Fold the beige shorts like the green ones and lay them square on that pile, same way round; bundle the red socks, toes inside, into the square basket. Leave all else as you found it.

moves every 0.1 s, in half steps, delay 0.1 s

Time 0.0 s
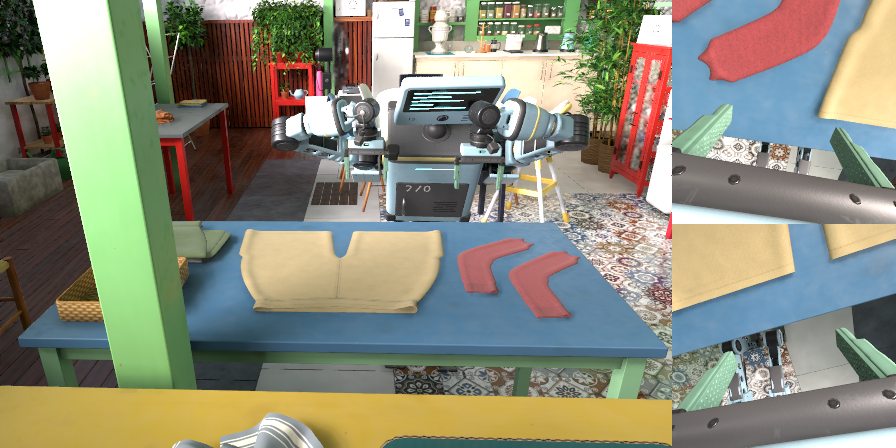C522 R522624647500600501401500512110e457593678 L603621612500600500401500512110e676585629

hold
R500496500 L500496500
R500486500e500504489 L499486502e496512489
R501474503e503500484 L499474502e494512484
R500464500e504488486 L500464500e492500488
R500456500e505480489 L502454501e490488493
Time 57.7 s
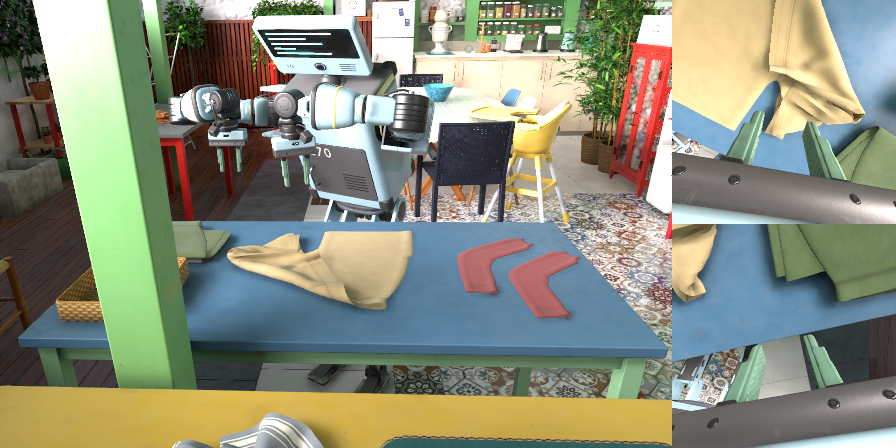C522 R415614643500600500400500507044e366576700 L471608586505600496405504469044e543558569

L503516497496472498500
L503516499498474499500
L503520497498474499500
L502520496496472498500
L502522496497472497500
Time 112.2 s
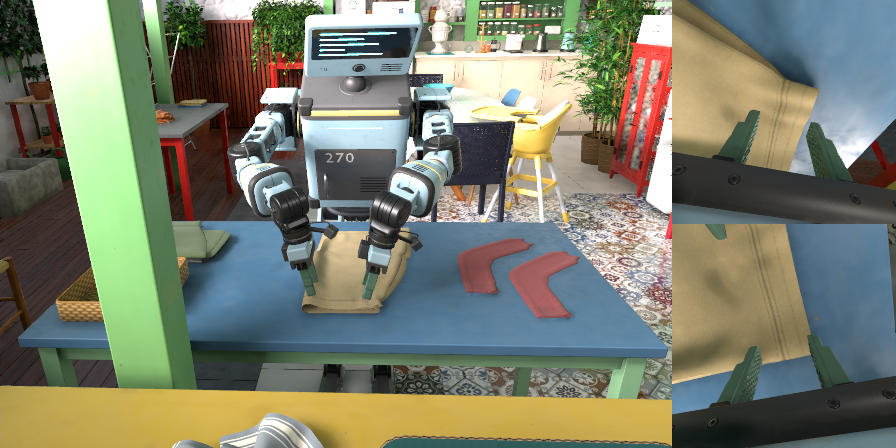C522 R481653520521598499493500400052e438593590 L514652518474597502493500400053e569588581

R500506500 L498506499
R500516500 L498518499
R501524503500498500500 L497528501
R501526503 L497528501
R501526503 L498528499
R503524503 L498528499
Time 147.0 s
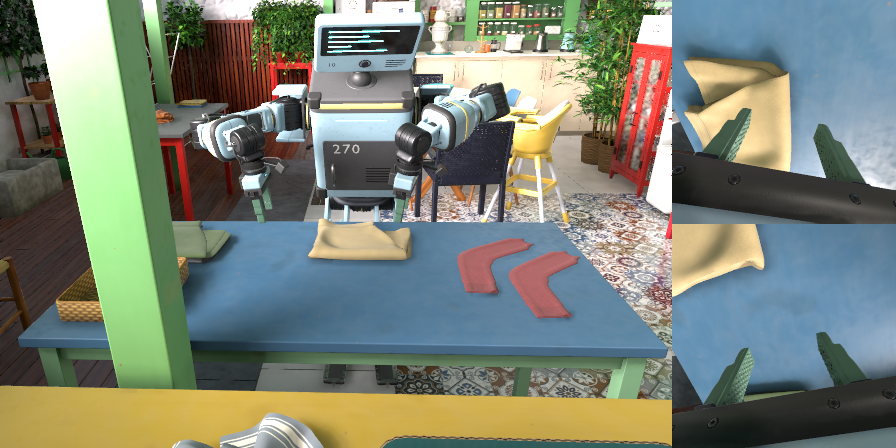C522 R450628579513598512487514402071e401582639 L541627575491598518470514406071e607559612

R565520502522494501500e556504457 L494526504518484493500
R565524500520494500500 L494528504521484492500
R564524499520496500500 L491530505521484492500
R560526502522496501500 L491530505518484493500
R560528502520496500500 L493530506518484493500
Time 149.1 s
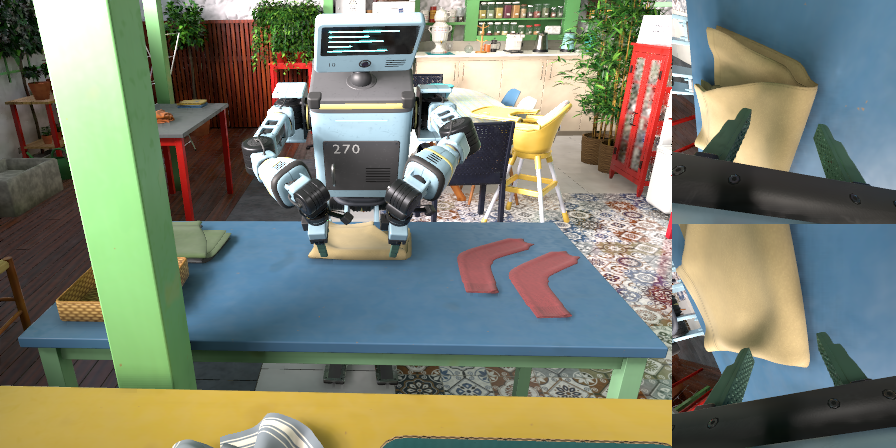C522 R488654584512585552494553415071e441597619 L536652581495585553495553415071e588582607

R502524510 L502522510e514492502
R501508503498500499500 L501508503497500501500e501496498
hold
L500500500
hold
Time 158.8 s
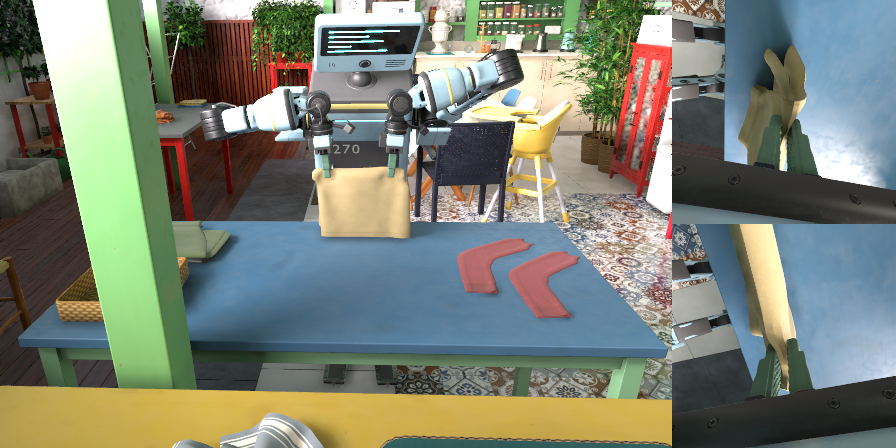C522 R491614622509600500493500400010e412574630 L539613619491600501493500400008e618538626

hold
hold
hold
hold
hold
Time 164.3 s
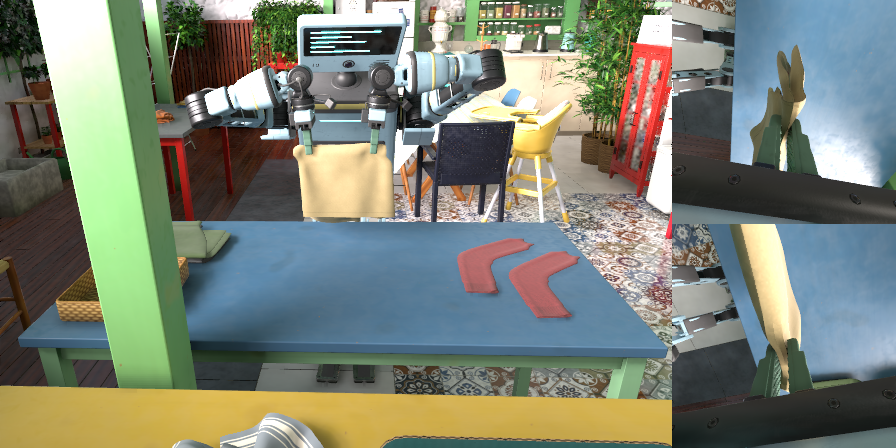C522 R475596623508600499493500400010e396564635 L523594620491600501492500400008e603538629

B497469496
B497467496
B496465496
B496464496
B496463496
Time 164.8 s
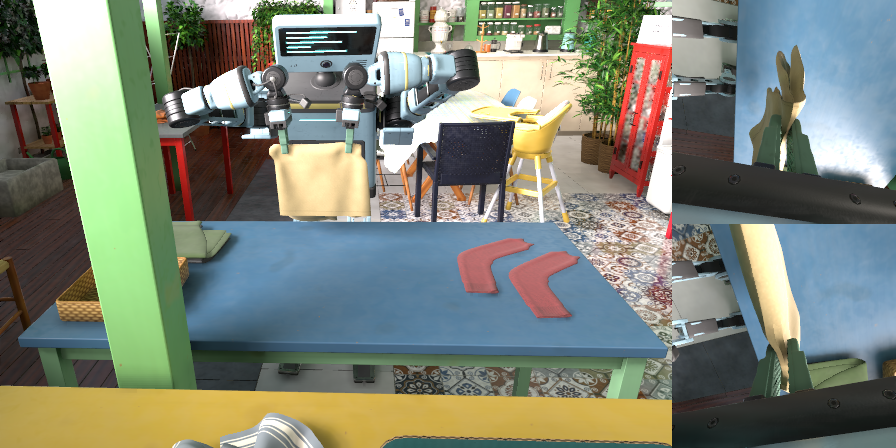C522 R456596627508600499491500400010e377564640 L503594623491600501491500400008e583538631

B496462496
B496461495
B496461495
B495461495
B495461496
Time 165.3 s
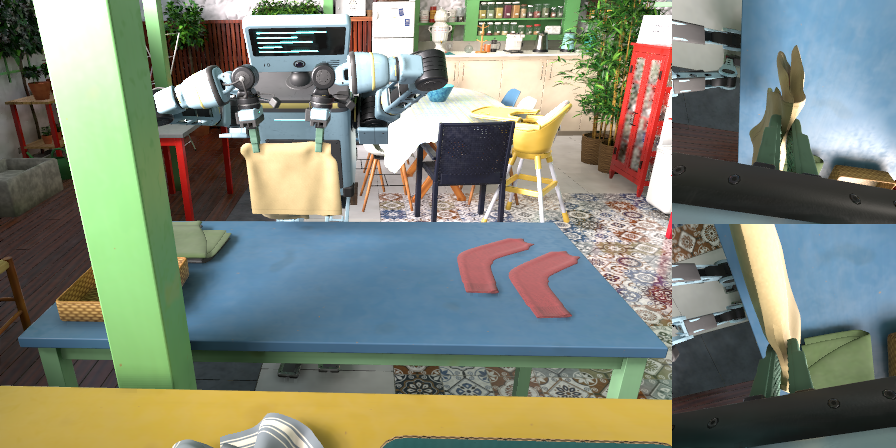C522 R436596632508600499490500401010e359564645 L483594627491600501489500401008e565538633

B496461496
B496462495
B496463495
B496464496
B496465496
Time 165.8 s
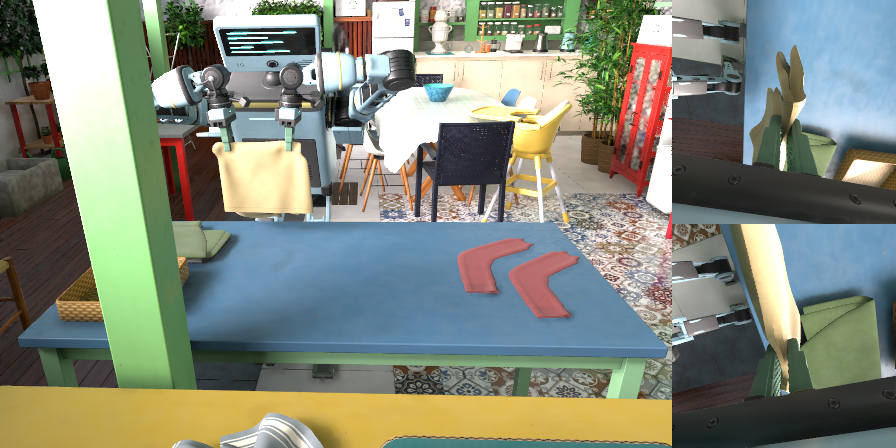C522 R411596638508600499488500401010e333564653 L459594632491600501487500401008e539538637

B496467496
B497469496
B497470496
B497473497
B497475497
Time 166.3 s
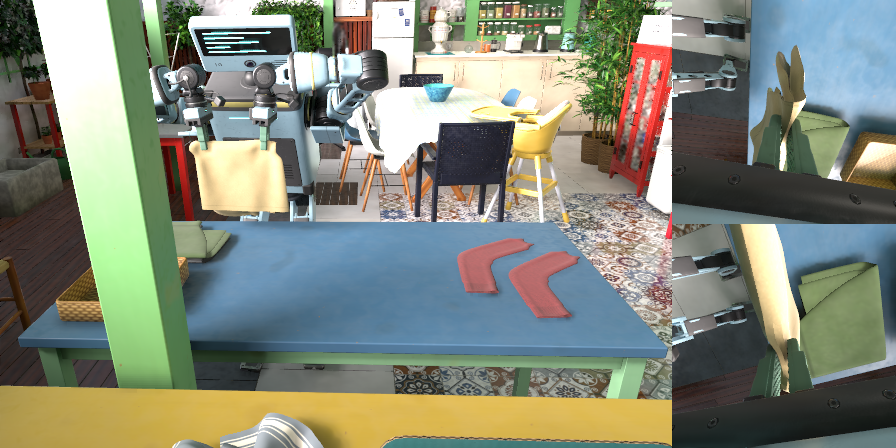C522 R395596642508600499486500401010e319564658 L442594636491600501486500401008e524538639

B498478497
B498480498
B498483498
B499486498
B499489499
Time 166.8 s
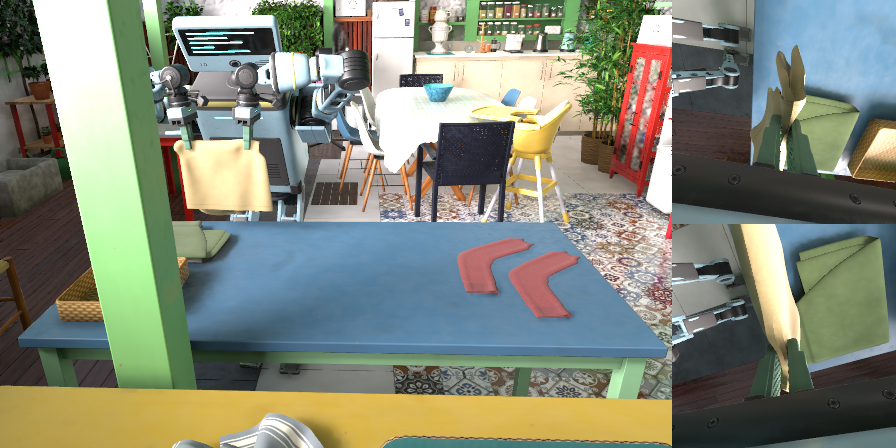C522 R382596646508600499486500401010e307564662 L429594639491600501485500401008e512538641

B499492500
B499495500
hold
hold
hold
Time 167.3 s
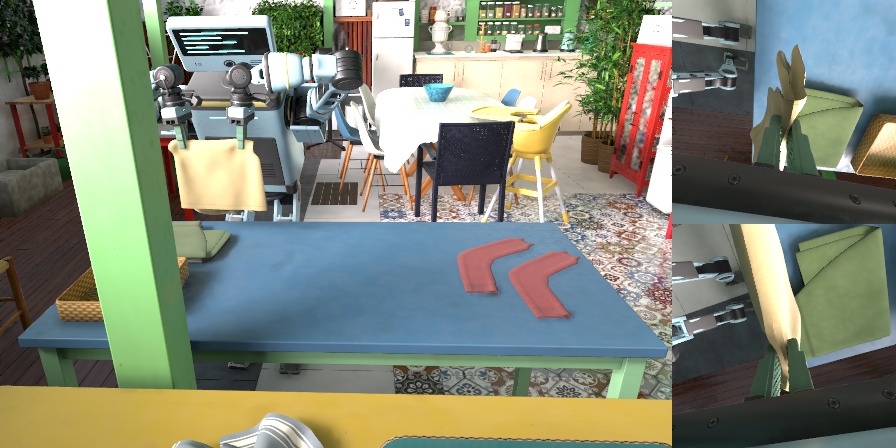C522 R378596647508600499485500401010e303564663 L426594640491600501485500401008e508538642

hold
hold
hold
hold
hold
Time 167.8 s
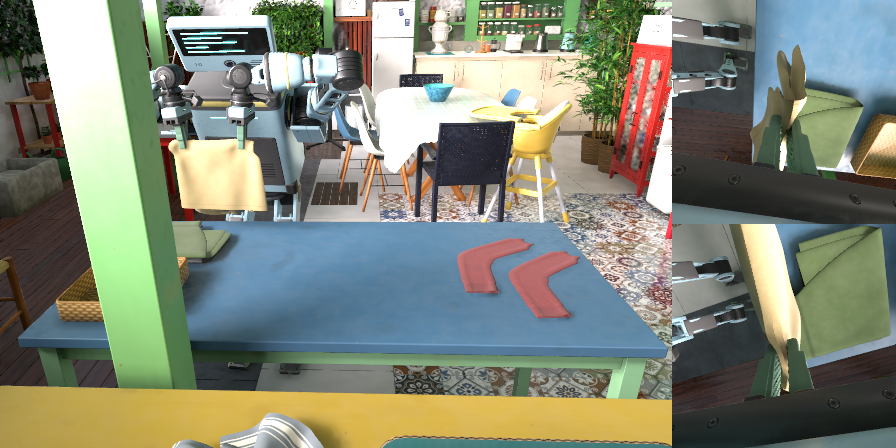C522 R379596647508600499485500401010e303564663 L426594640491600501485500401008e508538642

hold
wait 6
R493500501 L493500501
R483500504 L482500505
R467500505503498499500 L467500510503498499500
R454500506 L455498513
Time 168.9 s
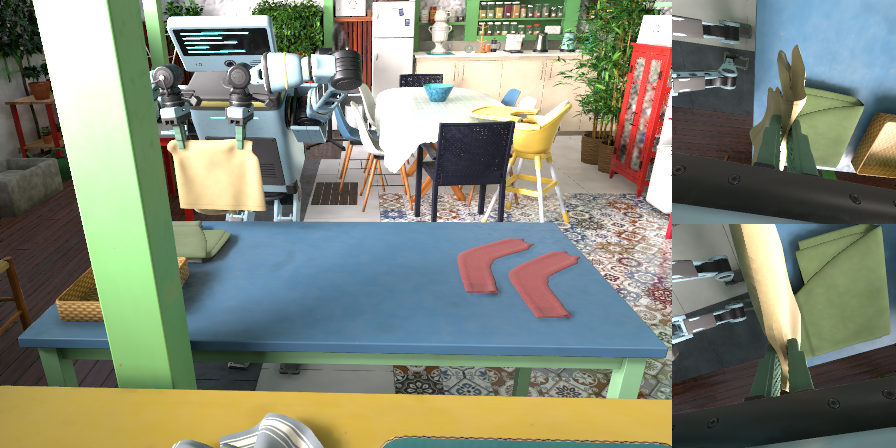C522 R377596647508600499485500401010e301564664 L424594640491600501485500401008e506538642

R440500507504496500500 L443500517504496500500
R432502510506496501500 L435500520
R434502511506496501500 L435502520504496500500e436488492
R439502510504496500500e458500552 L439502519506496501500e441490496
R446504509504496500500e463492549 L449504517506496501500
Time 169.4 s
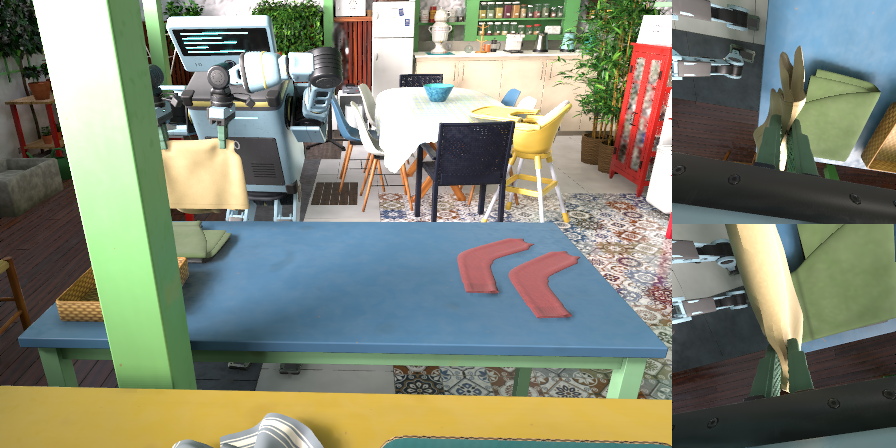C522 R360597650509600504489505401010e288568677 L407595645492600506489505401008e487535638

R456504507504496500500e472496540 L459506515504496500500
R467506505506496501500 L467506510504496500500
R476508505506496501500 L477508508504496500500
R485514504 L486514507506496501500
R494522504504498500500 L496522505
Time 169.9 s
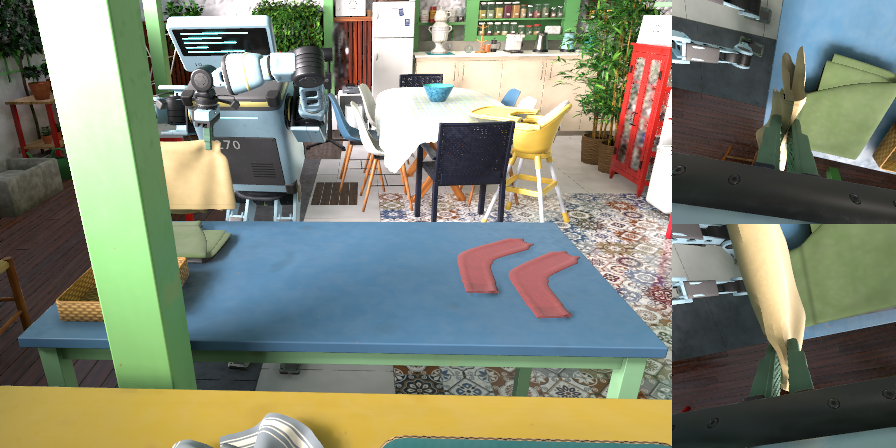C522 R350599651509599509493510401010e283569684 L398597648493599510492509401008e478536637

R499540502506498501500 L500538504506498501500
R500550500506500501500 L502550501506500501500
R498542488 L500544489
R498528475 L498528475
R498520460 L499518458
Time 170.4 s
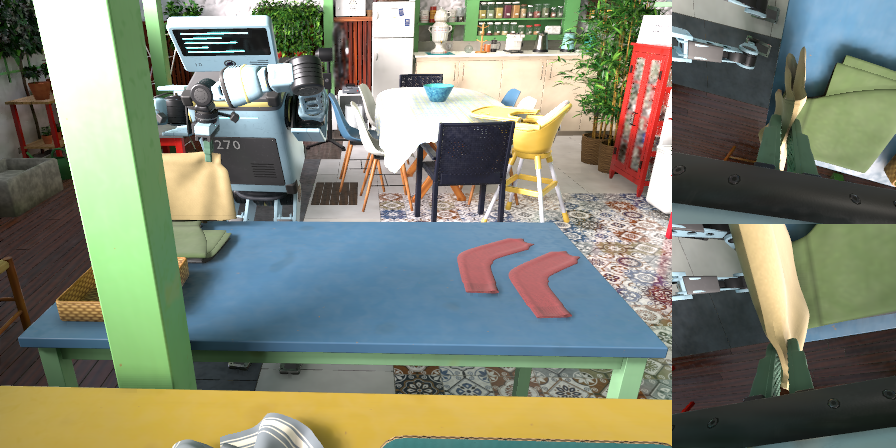C522 R349608651509599513493514401010e282574684 L397607648492599514493514401008e478541634

R498516445e514502478 L497516446
R497516442 L497518442
R495520446 L498520445
R497524451 L497524451e492518492
R498526455 L497528457e490516493
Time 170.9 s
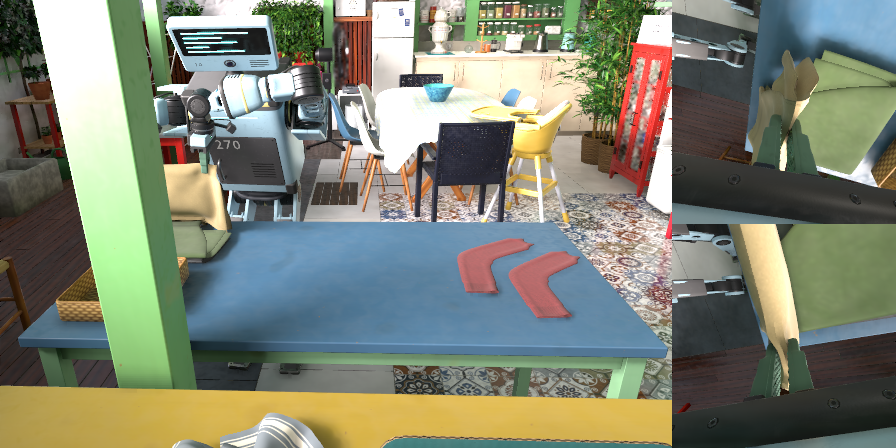C522 R348614638509599513493514401010e286576678 L396612634492599514493514401008e477547631

R496528459 L498530460
R497528462 L499528462500500500500
R499526467 L498526469
R498522475 L500522476
R498516484 L500516485
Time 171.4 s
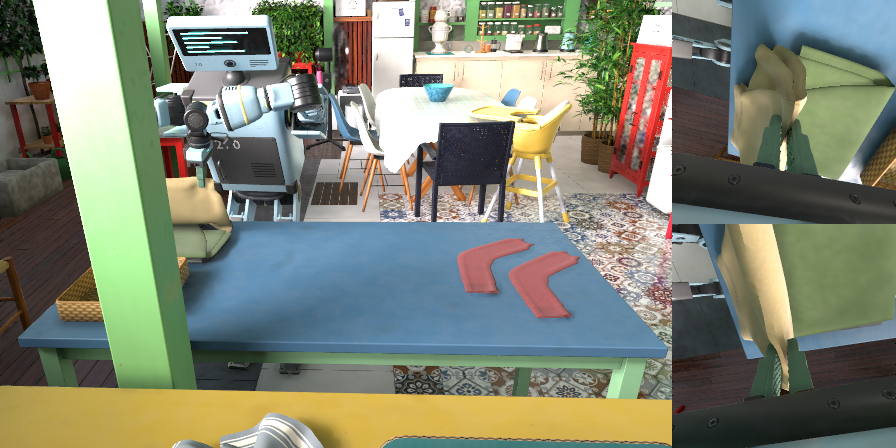C522 R348621627509599513493514401010e290579673 L396619624492599515493514401008e475553629

R500508491 L500508491
L500504496
R500500500
R500500500
hold
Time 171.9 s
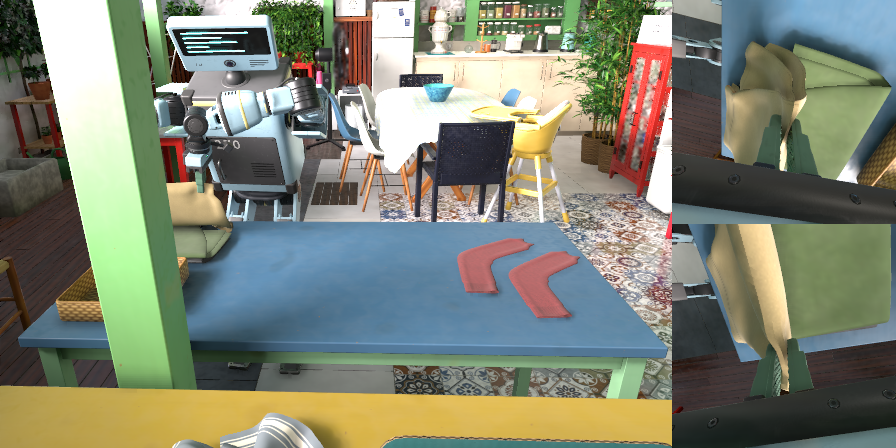C522 R348624624509599513493514401010e291581672 L395622621492599514493514401008e475555628

hold
R500504496 L500502496
R500510491501500498500 L500508491
R499518482503500499500 L501520483503500499500
R498526475 L500528476
R498532469502500501500 L498532469503500499500
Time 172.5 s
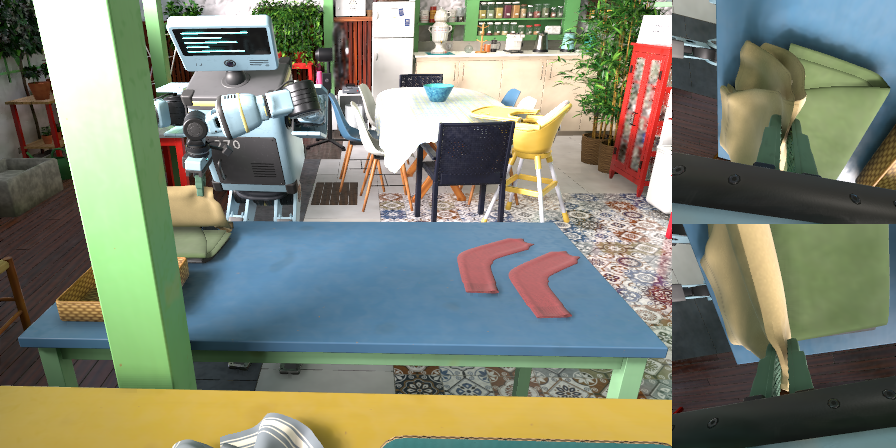C522 R347627621510599514493515401010e292582671 L395625618492599515493515401008e474557628

R499534467 L499534467
R499534467503500499500 L499532467502498501500
R498534464 L500532465502498501500
R498532464502500501500 L500532465503500499500
R498530464502500501500e524504480 L498534464503500499500
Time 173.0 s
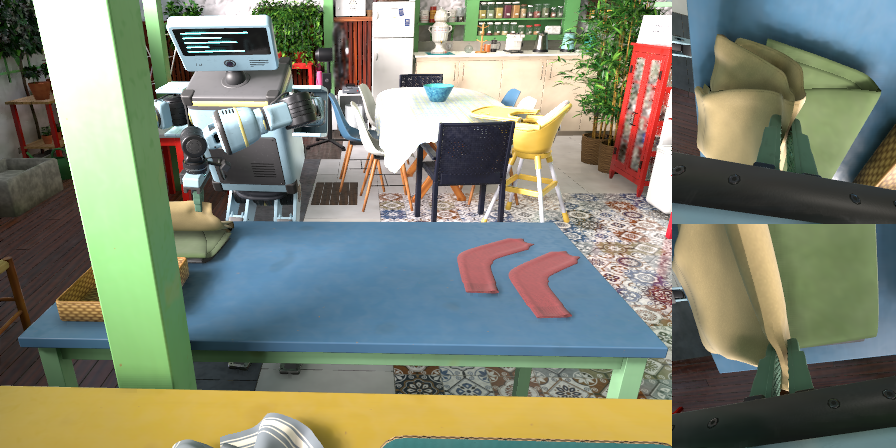C522 R347636612510598517493517402010e297586666 L395634609492598518494517402008e471564626

R498530464 L498532464503500499500
R499530462503500499500 L498530464
R498530464 L500530465503500499500
R499528462504500500500 L501532463504500500500
R497528462504500500500 L497530462506500501500
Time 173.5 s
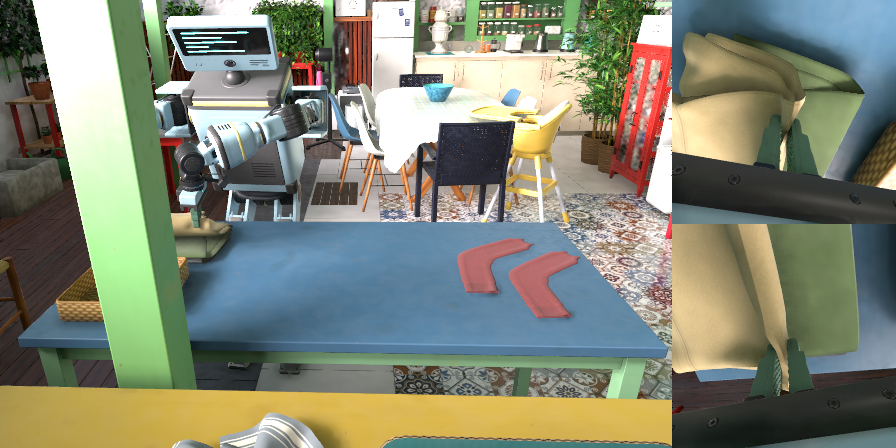C522 R346645602511597521494521403010e307589659 L394643598493597521494521402008e463575626

R497528462504500500500 L497528462507500499500
R496526463506500501500 L498526464507500499500
R497522466506500501500 L499522467507500499500
R500514476504500500500 L500514474
R500506485502500501500 L500508485503498499500
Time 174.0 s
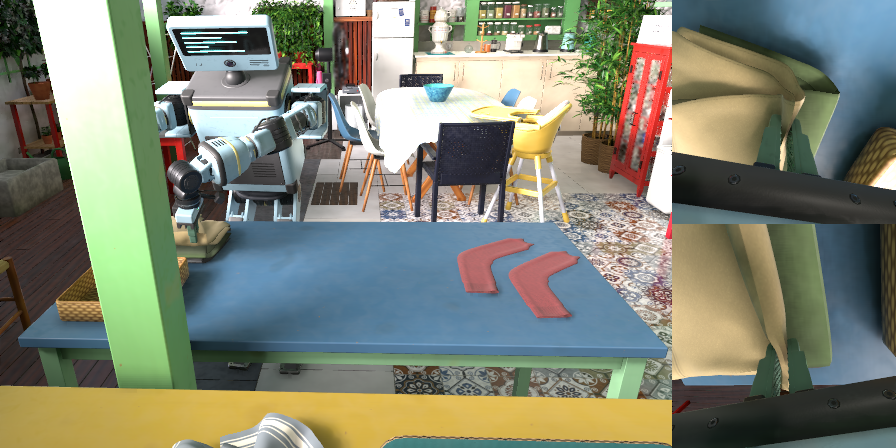C522 R346651593511596526494527404010e318591653 L394649590493596528493527404008e452583629

R499502493
hold
hold
L501502498
hold
hold
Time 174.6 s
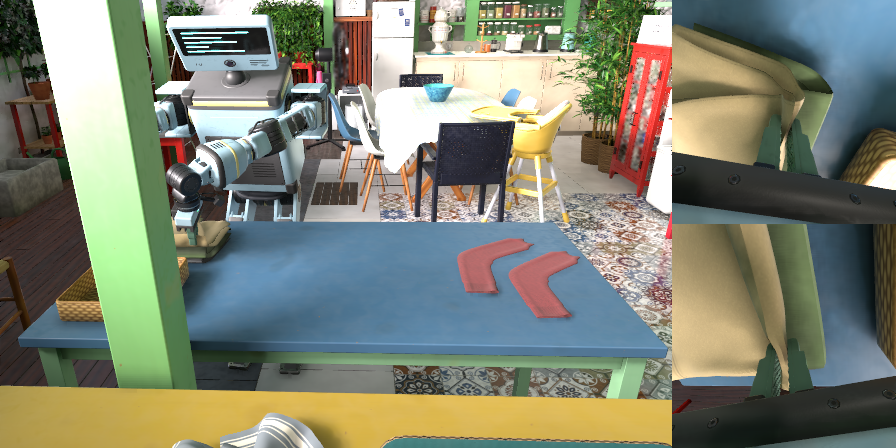C522 R346652592511596527494527404010e322592651 L394650588493596528494528404008e448585630

R496502494 L496502494497502501500
R493502491497498501500 L494502489496502500500
R492502488495498502500 L493504486494500499500
R491502490495500502500 L493504486494500499500
R494502493 L495504491
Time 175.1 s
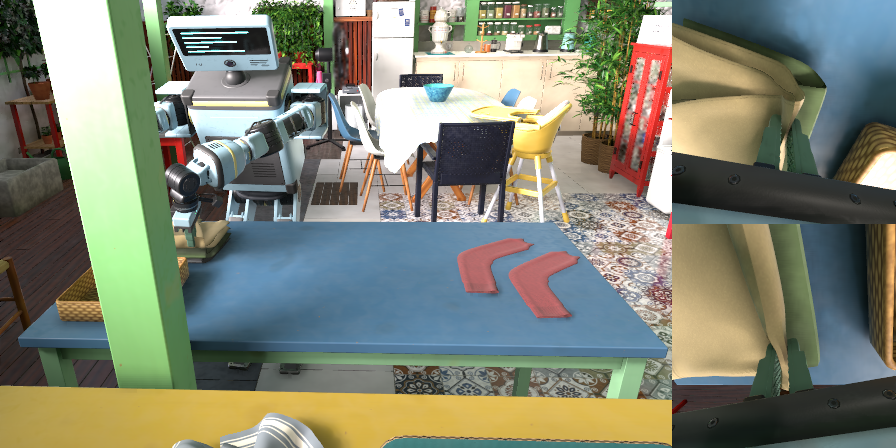C522 R345652590510596525494525403010e323591651 L392650586493597525493525403008e445586632

hold
hold
hold
R497500497498500499540 L500498496500500500540
R497496497 L498496495499500502540
R497494497 L498496495497500501533
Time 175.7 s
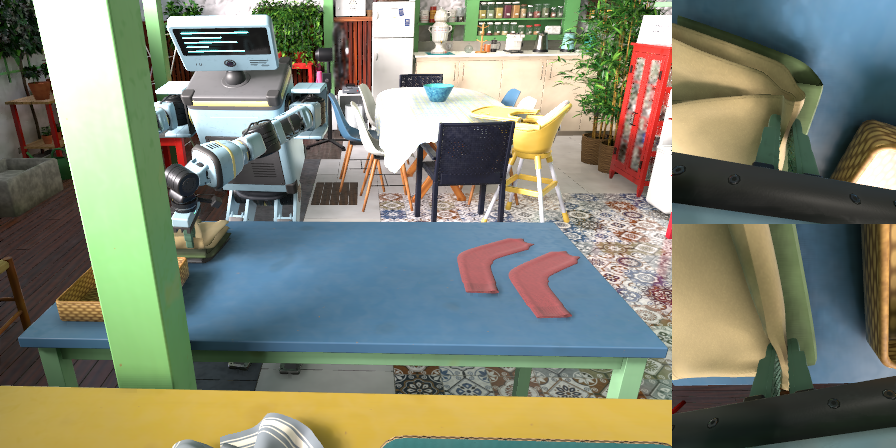C522 R344652589510597524494524403024e323591651 L392650585493597524493524403023e442587633

R500494496497500501500 L500494496
R502496496 L500494496
R499492497498500499500 L500492496
R500476496494500499500 L500478496496500500500
R500460496489500500500 L502460494488500502500
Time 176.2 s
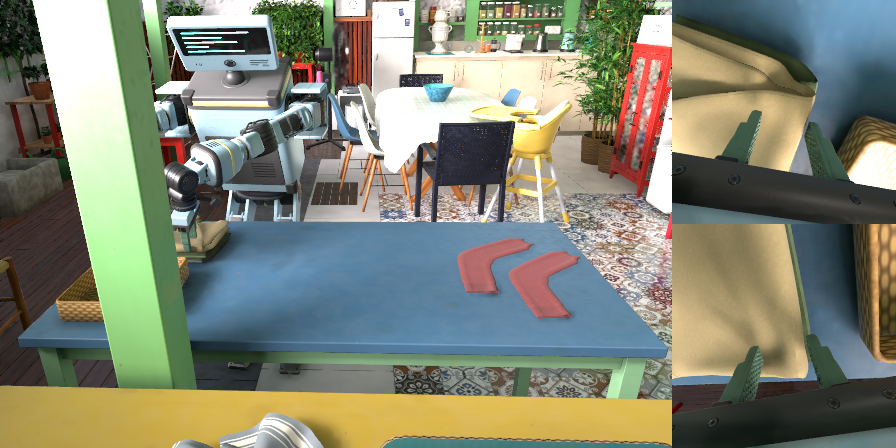C522 R343650588510597522494522403050e321590651 L392648584493597523493523403049e443585632

R501446498488504502500e463468515 L511448496486502503500
R500438500488512503500 L513442499488506502500
R500436504492518503500 L516440503490510502500
R500438509497522503500 L515444505495514502500
R503440514498526504500 L518448508497516503500e532454496
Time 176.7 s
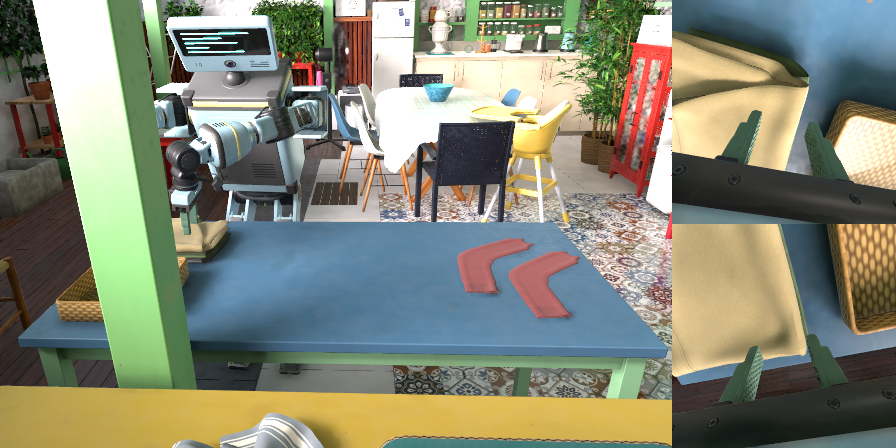C522 R344634588509599511484513402050e313582655 L395634584492599513487512401049e458571627

R503442519498526504500 L519448512497516501500e533458499
R504442526498526504500 L522448514496516500500e539462500
R505444528498526506500 L522452518497516501500e541462500
R505446533498526506500 L523452523497516503500e543466501
R507448538498526504500 L524456526497516503500e544464504
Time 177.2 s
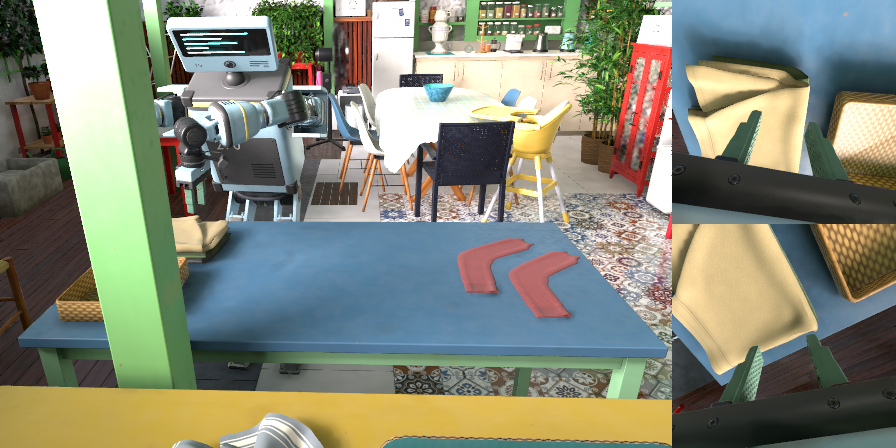C522 R345620594507600507462509408050e307576658 L400621587493599510474508404049e466562627

R507452544498526504500 L525460528497516501500e543468506
R508452547498526504500 L526460531496516500500
R508460552498526504500 L529468534496516500500
R510460557498526504500 L530468537497516501500
R510462561498526504500 L531474540497516501500
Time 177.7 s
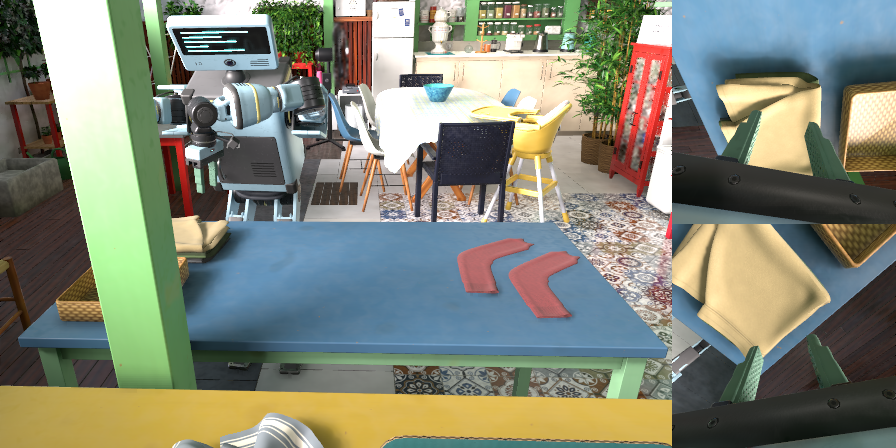C522 R347607606504600503440505420050e300570664 L407610596493599507459504409049e479553629

R511464566498526504500e475472528 L532478542497516501500
R512472564498524504500e478462532 L529482543497514501500e527494503
R509478559499522502500e482468527 L526488540497512501500e540484513
R508484547499518502500 L523492532497510501500
R506488531500510500500 L515494520499506502500
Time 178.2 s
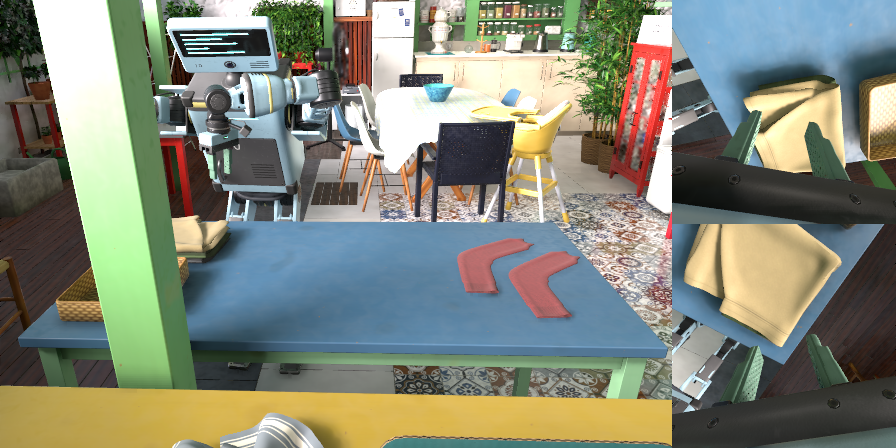C522 R350599623501600500423500437050e294563672 L415605607493600505447501415049e492549632

R502498516502506501500 L509502510500504500500
hold
hold
hold
B500502500
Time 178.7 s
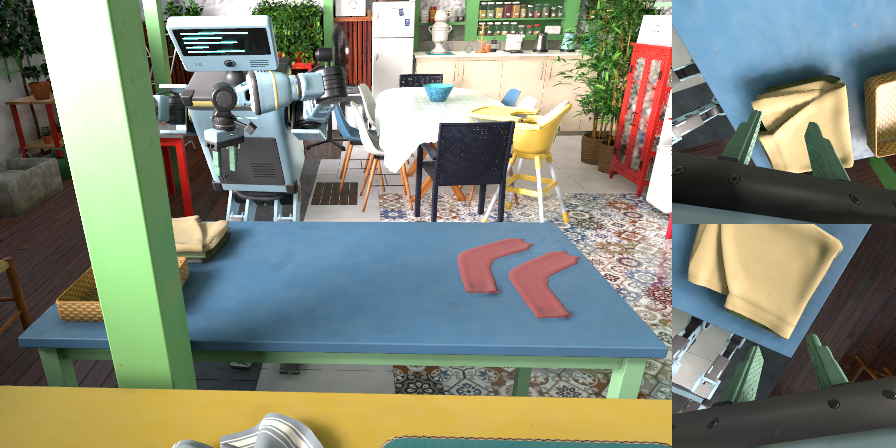C522 R350597627500600499419500441050e293561673 L418604610493600504444499417049e495548633

B500506500
B500512500
R504500500 B501518500
B501523500
B501527500
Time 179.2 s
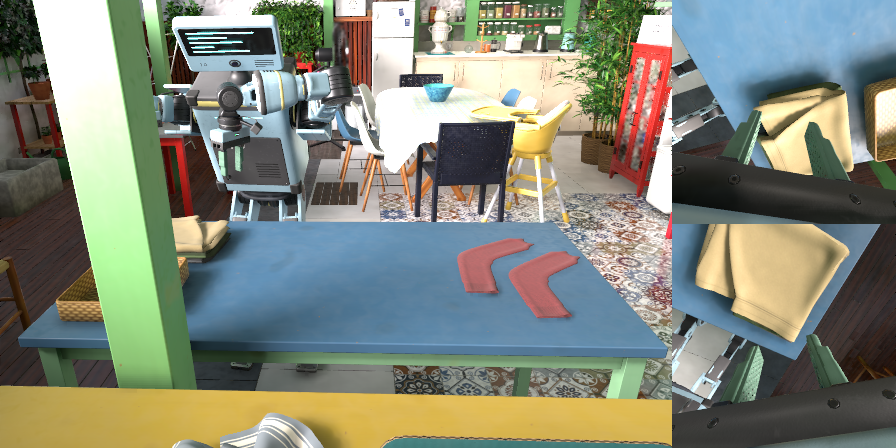C522 R358597626500600499419500441050e300561672 L425604608493600504444500417049e502548631

B501530500
B501533500
B501535500
B501536500
B501535500
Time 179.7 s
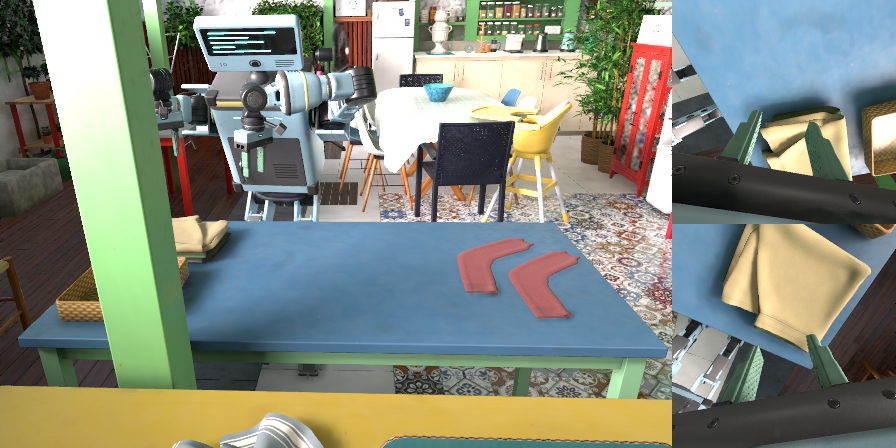C522 R374597623500600499419500441050e314561669 L441604605493600504444499417049e516548629

B501533500
B500531500
B500528500
B501524500
B501519500
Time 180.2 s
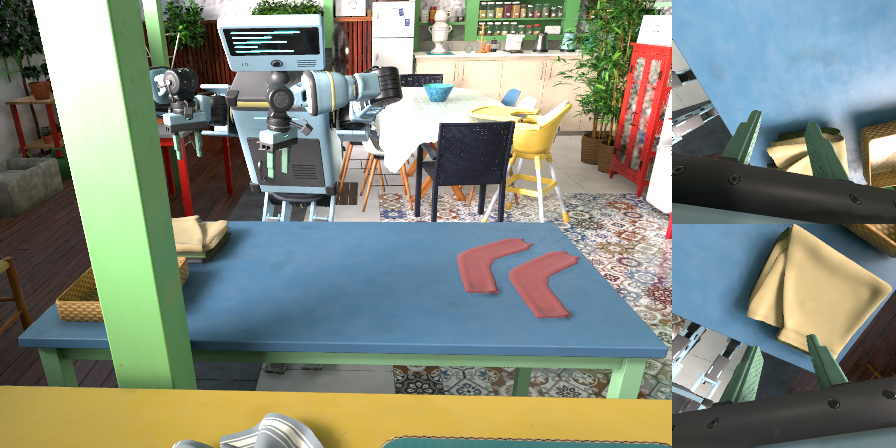C522 R391597620500600499419499441050e331561666 L458604602492600504444499417049e534548626

B500514500
B500508500
hold
B501502502
B503505505
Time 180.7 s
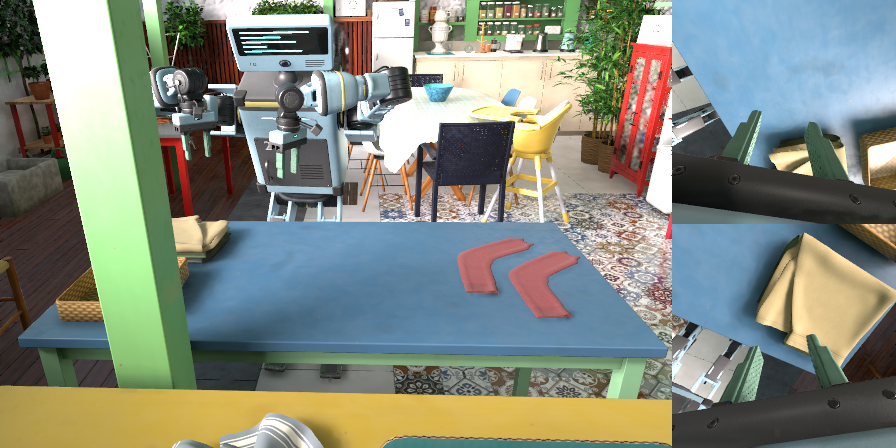C522 R396597619500600499419499441050e338561665 L463604601492600504444499417049e540548624

B505508508
B506512512
B508515515
B509518517
B511520520
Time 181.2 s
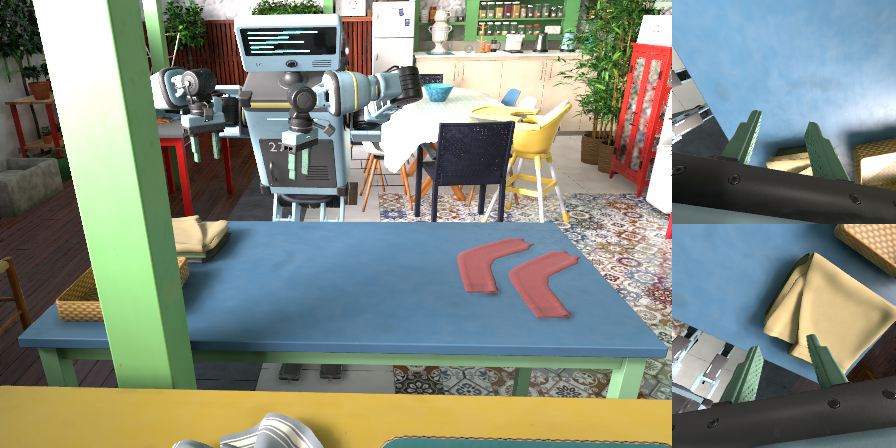C522 R407597611500600499422500437050e347561654 L475604597492600504448499414049e551548623

B512523523
B513526525
B514528527
B516530530
B517532532
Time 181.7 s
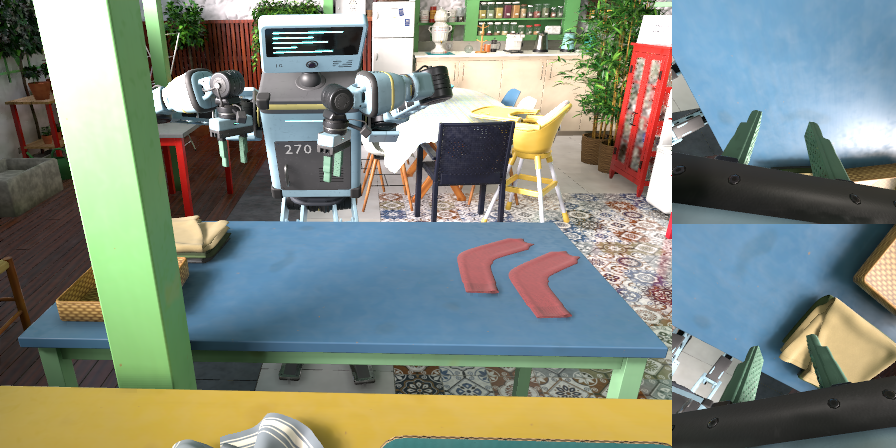C522 R432597597500600499429500430050e368561634 L501604589492600503457499410049e574548623

B517534534
B518535535
B519537536
B519538538
B520539539
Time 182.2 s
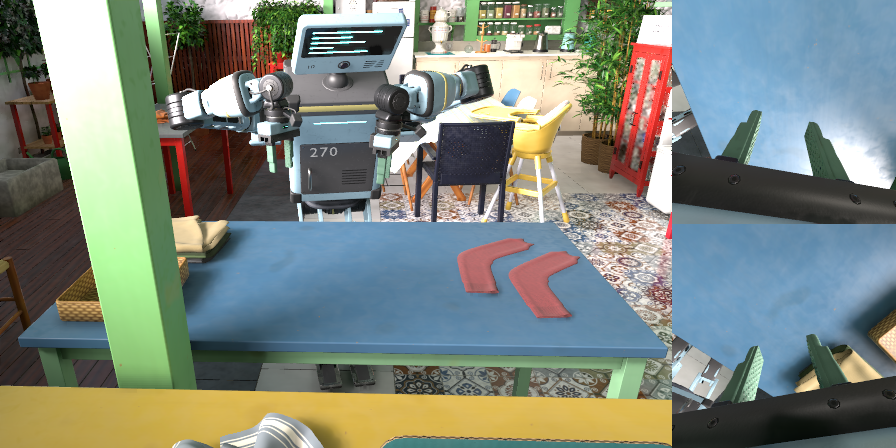C522 R464597582500600499438500422050e393561614 L533604584492600502468499405049e598548626

B520539539
B520540539
B520540539
B520540539
B520539539
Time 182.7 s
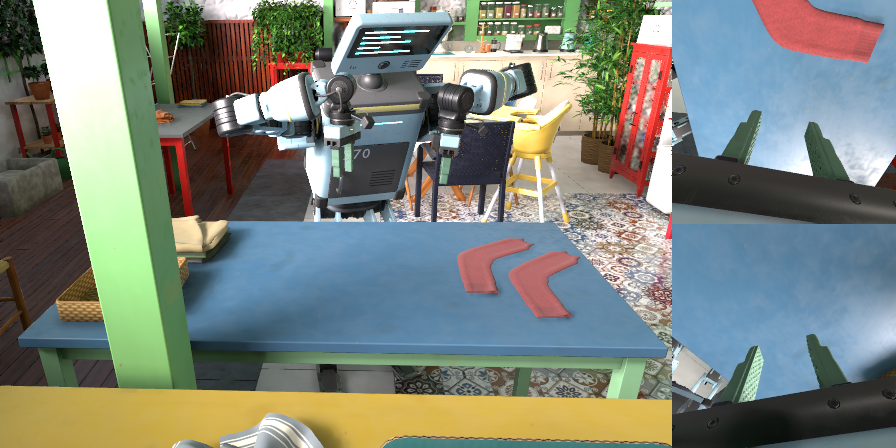C522 R506597571500600500450500413050e430561591 L574604582491600501483499401049e632548634

B519538538
B519537537
B519537536
B518535535
B517533533
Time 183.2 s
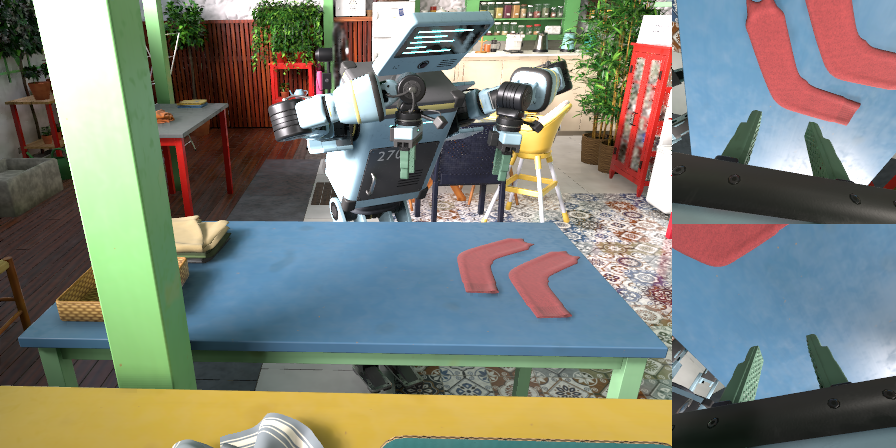C522 R547597565500600500463500407050e470561575 L613604587491600500497499400049e663548646

L497500501 B516532531
B515530529
B514527527
B513524525
B512522522
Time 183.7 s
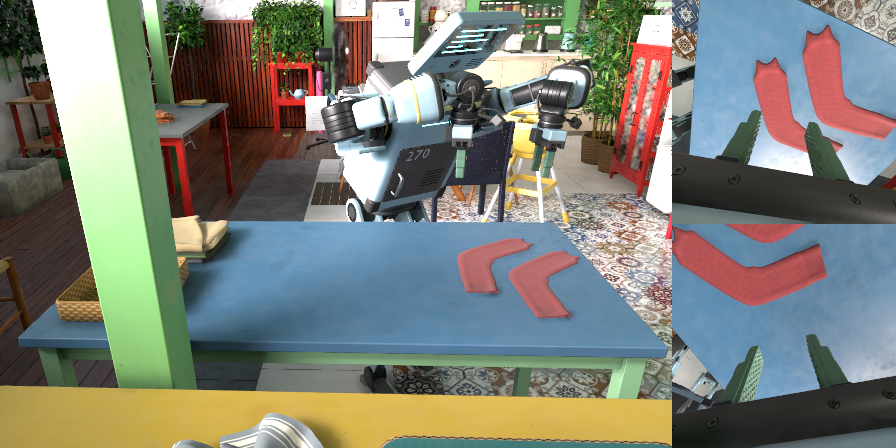C522 R582597566500600500475500403050e508561565 L645605595491600499509499400049e690548661

B510519519
B509516516
B507513513
B505510510
B504508508
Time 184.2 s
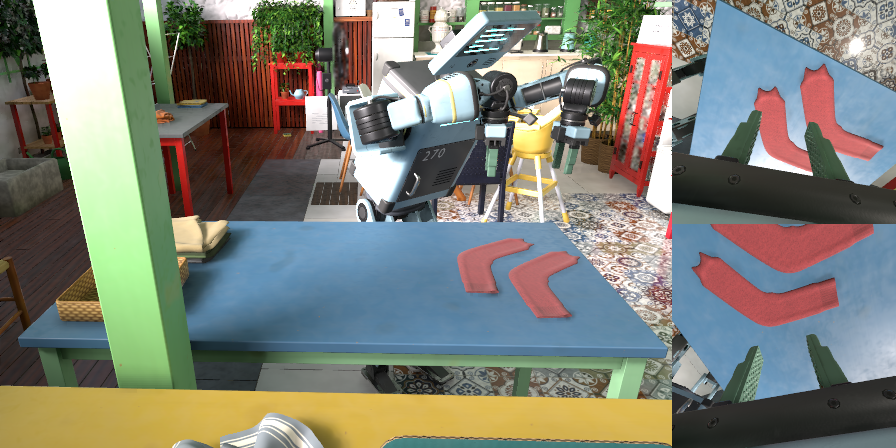C522 R599597567500600500480500402050e525561562 L660605600491600498515499401049e701548669

hold
hold
hold
hold
hold
